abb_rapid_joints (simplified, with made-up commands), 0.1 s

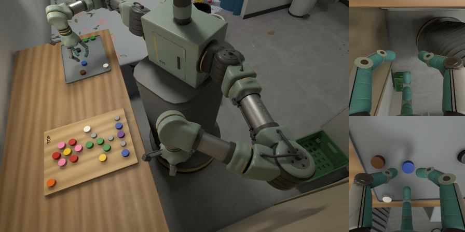R joints 110 108 -105 113 -134 119 -64, 245 -576 849, 0 0 -100, -87 -50 0, 41, tips 0 -28 146, 24 14 146, -25 14 146. L joints 96 59 -85 131 -121 117 -55, 366 256 914, 0 0 -100, 2 -100 0, 48, tips 0 32 146, 28 -16 147, -27 -16 147. Torso joints 269. Base. Camera 521 420 1574, -37 -37 -85, -66 75 -4
T_ROB_R: MoveAbsJ [110.2,107.7,-105.0,112.9,-133.9,118.6,-64.3], v10, fine, tool0;
T_ROB_R: g_MoveTo 40.5;
T_ROB_R: Set_thumb [0.0,-28.4,146.3];
T_ROB_R: Set_index [24.1,14.0,146.5];
T_ROB_R: Set_middle [-24.7,14.3,146.4];
T_ROB_L: MoveAbsJ [95.8,58.8,-84.7,131.3,-120.7,117.4,-55.1], v10, fine, tool0;
T_ROB_L: g_MoveTo 48.2;
T_ROB_L: Set_thumb [0.0,32.1,146.1];
T_ROB_L: Set_index [28.1,-16.3,146.8];
T_ROB_L: Set_middle [-27.3,-16.2,146.7];
Set_torso [269.3];
Set_base [0.0,0.0,0.0];

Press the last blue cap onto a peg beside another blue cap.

T_ROB_R: MoveAbsJ [111.6,108.2,-106.7,112.0,-134.9,118.4,-66.5], v80, fine, tool0;
T_ROB_R: Set_thumb [0.0,-28.5,146.3];
T_ROB_R: Set_index [24.0,13.8,146.5];
T_ROB_R: Set_middle [-24.5,14.1,146.5];
T_ROB_L: MoveAbsJ [95.5,58.8,-84.7,131.4,-120.9,117.3,-55.0], v20, fine, tool0;
T_ROB_L: Set_thumb [0.0,32.7,146.3];
T_ROB_L: Set_index [28.1,-16.0,146.3];
T_ROB_L: Set_middle [-27.9,-16.5,146.2];
Set_torso [271.3];
Set_base [-0.1,0.0,0.0];
